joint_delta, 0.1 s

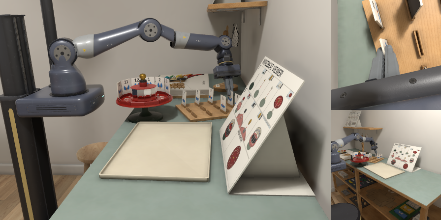R joints -17 84 15 -24 82 -88, 746 116 73, 13 -39 -91, -95 -32 1, 2. Torso joints 585. Base. Camera 627 -1249 398, -12 95 -28, 99 11 -5

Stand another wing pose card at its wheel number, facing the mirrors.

R500490501500508497498 B500500500
